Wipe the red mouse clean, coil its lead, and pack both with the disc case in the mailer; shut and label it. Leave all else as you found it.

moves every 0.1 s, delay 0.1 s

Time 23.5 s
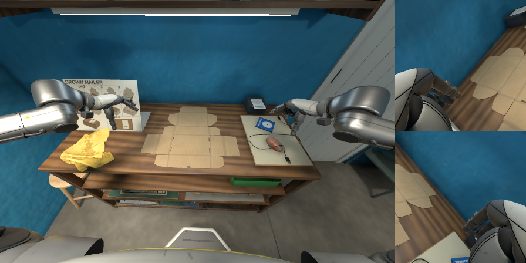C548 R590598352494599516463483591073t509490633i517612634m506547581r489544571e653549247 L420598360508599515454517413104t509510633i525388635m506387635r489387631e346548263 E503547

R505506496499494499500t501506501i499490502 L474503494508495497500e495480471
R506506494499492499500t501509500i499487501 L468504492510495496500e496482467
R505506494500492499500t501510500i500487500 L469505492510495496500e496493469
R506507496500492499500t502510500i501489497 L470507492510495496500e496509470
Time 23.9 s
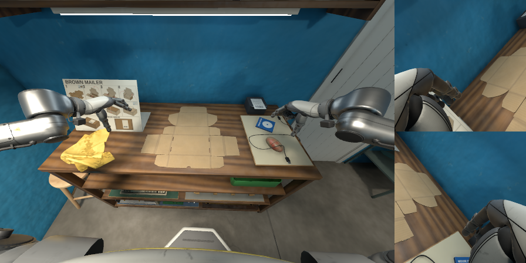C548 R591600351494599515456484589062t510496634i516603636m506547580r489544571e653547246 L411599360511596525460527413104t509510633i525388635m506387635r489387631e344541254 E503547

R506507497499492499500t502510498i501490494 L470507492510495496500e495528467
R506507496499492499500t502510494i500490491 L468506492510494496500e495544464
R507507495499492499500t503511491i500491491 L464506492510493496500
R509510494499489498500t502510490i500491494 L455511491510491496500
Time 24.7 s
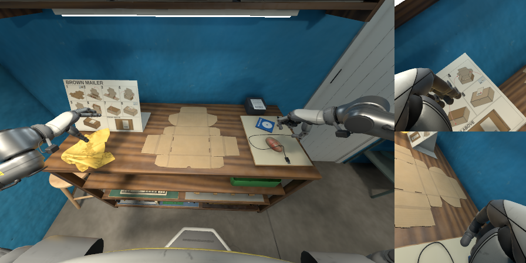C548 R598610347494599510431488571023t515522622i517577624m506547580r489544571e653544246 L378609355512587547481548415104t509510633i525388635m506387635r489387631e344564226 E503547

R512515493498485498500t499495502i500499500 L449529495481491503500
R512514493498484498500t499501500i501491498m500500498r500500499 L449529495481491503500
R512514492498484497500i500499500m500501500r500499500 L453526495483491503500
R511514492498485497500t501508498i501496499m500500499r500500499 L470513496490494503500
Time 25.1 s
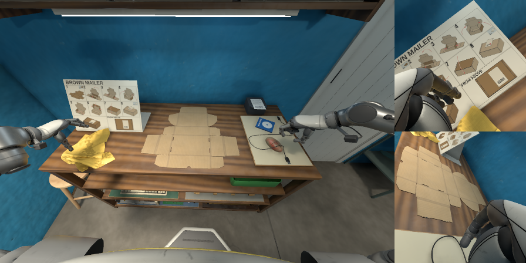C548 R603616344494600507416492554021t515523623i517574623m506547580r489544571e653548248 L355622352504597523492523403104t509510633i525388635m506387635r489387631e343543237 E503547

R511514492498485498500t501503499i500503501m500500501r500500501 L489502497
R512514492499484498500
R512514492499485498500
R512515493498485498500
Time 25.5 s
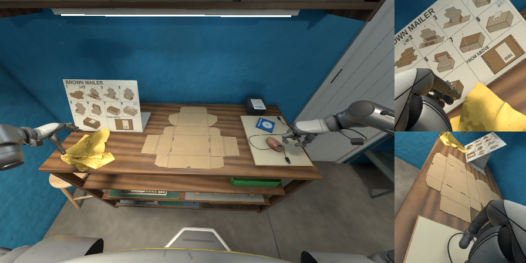C548 R608623341496600504406495533015t516528622i518573624m507547580r489543571e653554250 L347626351501599514496514401104t509510633i525388635m506387635r489387631e344536242 E503547

R512515493498485497500
R511515493498485497500
R510513493498486498500
R507507495499492498500
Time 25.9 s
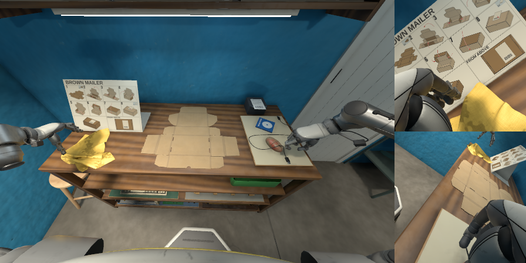C548 R613629338499600501401499511016t516528622i518574624m507547580r489543572e652560254 L347626351501599514496514401104t509510633i525388635m506387635r489387631e344537242 E503547

hold
hold
R500499499500500500500
hold
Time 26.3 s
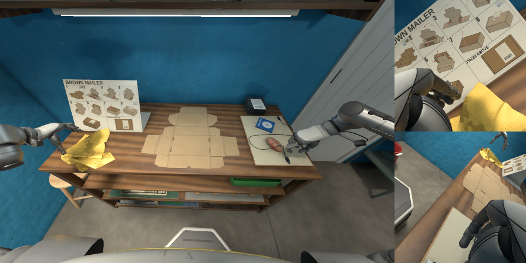C548 R614631337500600500400500504016t516528622i518574624m507547580r489543572e651562255 L347626351501599514496514401104t509510633i525388635m506387635r489387631e344537242 E503547

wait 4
L501498498
hold
hold
R500502499
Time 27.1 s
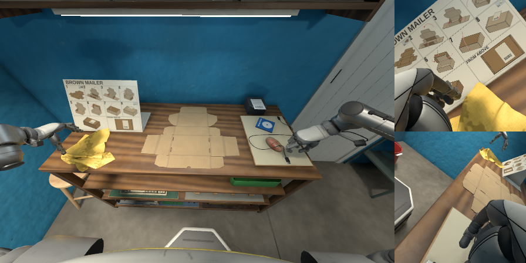C548 R614631337500600500400500504016t516528622i518574624m507547580r489543572e651562255 L347626351501599514496514401104t509510633i525388635m506387635r489387631e344537242 E503547

R499515500
R498528501
R498531501
R499528501e496515508
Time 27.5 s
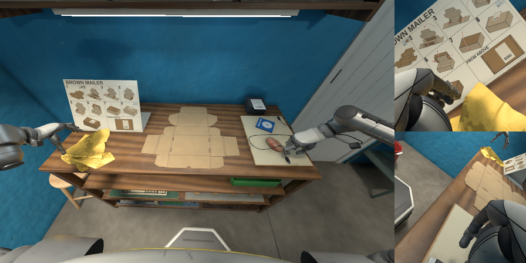C548 R614638337500600500400500504016t516528622i518574624m507547580r489543572e651566256 L348626351501599514496514401104t509510633i525388635m506387635r489387631e344537242 E503547

R500523500
R500517499
R500509498
R500503498
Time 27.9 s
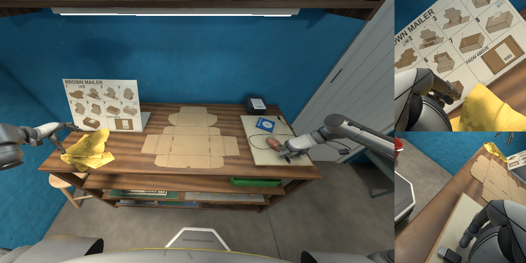C548 R614647338500600500400500504016t516528622i518574624m507547580r489543572e649571258 L348625351501599514496514401104t509510633i525388635m506387635r489387631e344536242 E503547

hold
Ri499500500
hold
hold
R501500499
Ri500501500
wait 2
Rt500503500i500497500
Rt501504500i501496500
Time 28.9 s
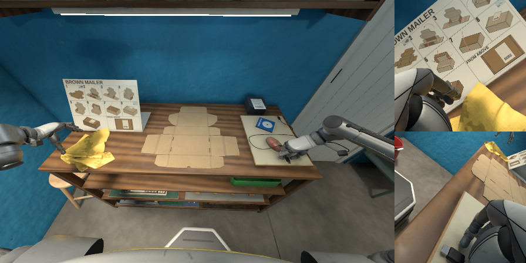C548 R614648337500600500400500504016t516528622i517574623m507547580r489543572e649571258 L348626351501599514496514401104t509510633i525388635m506387635r489387631e344536242 E503547

Rt501504500
Rt501504500i501496500
Rt501504500i500496500
Rt501504500i500496500
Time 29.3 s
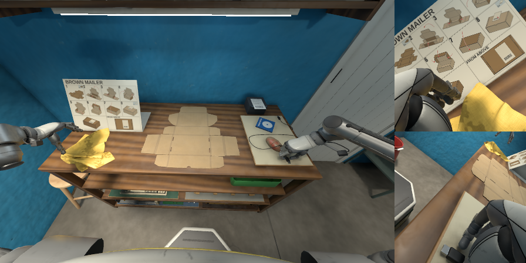C548 R614648337500600500400500504010t517532622i518570623m507547580r489543572e649571258 L348626351501599514496514401104t509510633i525388635m506387635r489387631e344536242 E503547

Rt501504500i500496500
Rt501504500i500496500
Rt500504500i500496500
Rt500501499i500498499
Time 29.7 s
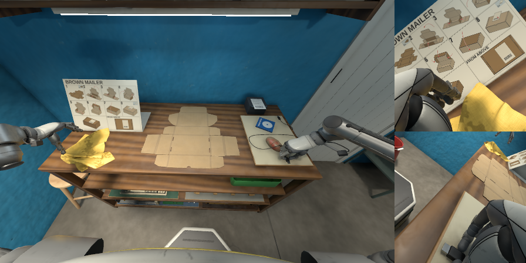C548 R614648337500600500400500504003t517537622i518566623m507547580r489543572e649571258 L348626351501599514496514401104t509510633i525388635m506387635r489387631e344536242 E503547

Rt500505498i501494497m500500498r500500497
Rt501510496i502490495m500500496
Rt501511496r500500497
Rt501511497i502490496m500500497r500500497
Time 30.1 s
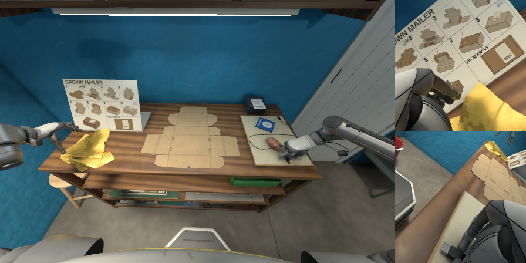C548 R614648337500600500400500504002t518537622i519565623m507547578r489543569e649571258 L348626351501599514496514401104t509510633i525388635m506387635r489387631e344536242 E503547

Rt501511496m500500497r500500497
Rt500511496m500500497r500500497
Rt500510496m500500497r500500497
R500494499t501510497m500500497r500501497
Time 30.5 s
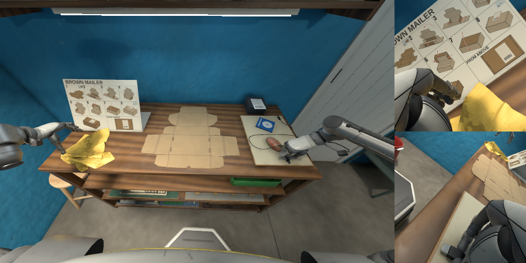C548 R614648337500600500400500504001t518538622i519565623m507547574r489543566e649571258 L348626351501599514496514401104t509510633i525388635m506387635r489387631e344536242 E503547

R500483499t501510497m500500497r500501497
R502473496500495500500t501510496m500500497r500501497
R503468490500486500500t501511496m500501498r500501498
R505469486500478500500t501511496m500501498
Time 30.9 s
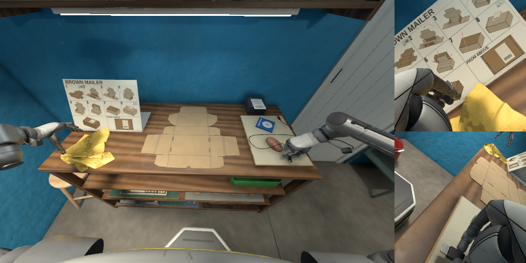C548 R614642337500600500400500501001t518538622i519564623m507547570r489545562e650568257 L347626351501599514496514401104t509510633i525388635m506387635r489387631e344536242 E503547

R508474484499473500500t501511496m500501499r500502499
R512484485499470500500t501510496m500501499
R516496488499469500500t501510496
R518506490499469500500
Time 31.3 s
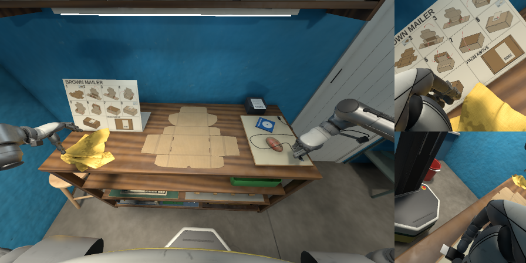C548 R617632331500600501406501465001t518538622i519565623m507548568r489546560e650564259 L348626351501599514496514401104t509510633i525388635m506387635r489387631e344536242 E503547

R519510492499470500500e494508515
R517513496499472499500
R514516503499477499500
R512519511499482499500e488510526
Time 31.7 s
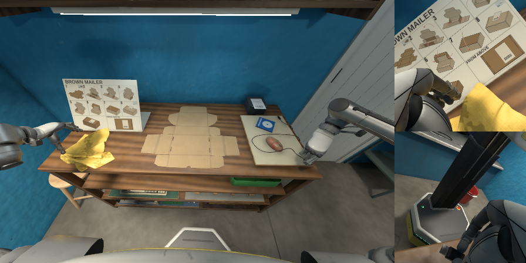C548 R625635328500600501430500429002t518538622i519564623m507548568r489547560e648567265 L347625351501599514496514401104t509510633i525388635m506387635r489387631e344536242 E503547

R510521518500485499500e486506530
R507520517501489499500e487505528
R504519510500493499500e490504518
R502514504
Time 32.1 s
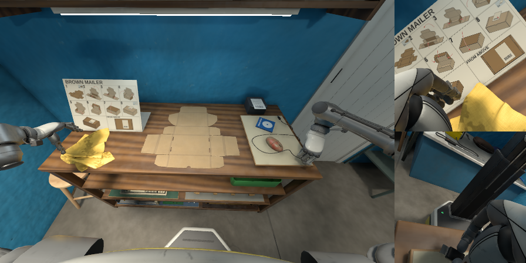C548 R629644334499600500447499415002t518538622i519564623m507548568r489547560e643570275 L348625351501599514496514401104t509510633i525388635m506387635r489387631e344536242 E503547

hold
R501501499
R501501499501500500500
hold
